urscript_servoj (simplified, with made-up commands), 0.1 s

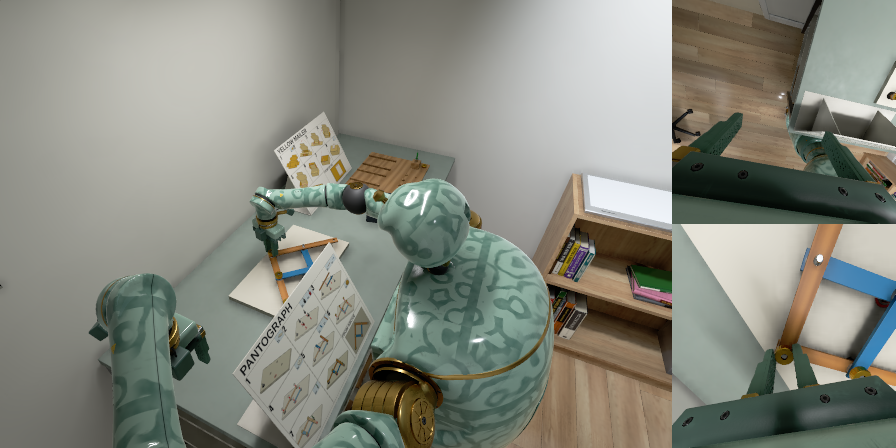R joints 91 21 -90 44 -124 99 97, 654 -244 61, 0 0 -100, -97 25 0, 24. L joints 152 64 -117 108 163 -129 89, 417 343 345, 0 0 -100, 0 -100 0, 110. Torso joints 277. Base. Camera 55 510 937, 33 -70 -63, -90 -43 1
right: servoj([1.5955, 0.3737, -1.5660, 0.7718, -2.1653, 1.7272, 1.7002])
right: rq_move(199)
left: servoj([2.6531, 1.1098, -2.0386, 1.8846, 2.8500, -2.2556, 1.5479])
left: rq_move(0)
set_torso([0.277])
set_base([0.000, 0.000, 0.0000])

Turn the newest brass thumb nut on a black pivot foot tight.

right: servoj([1.5941, 0.3754, -1.5610, 0.7753, -2.1707, 1.7308, 1.7636])
right: rq_move(221)
set_base([0.000, 0.000, 0.0002])
